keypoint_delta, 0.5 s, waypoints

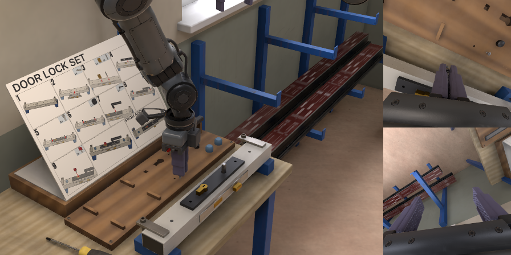R 124 494 1521, 0 100 0, -83 0 -55, 94. L -30 738 1029, 0 100 0, 37 0 93, 7. Base. Camera 1719, 0 52 86, 100 0 0

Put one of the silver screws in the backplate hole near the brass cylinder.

L509486461478499490523499509 B500500500
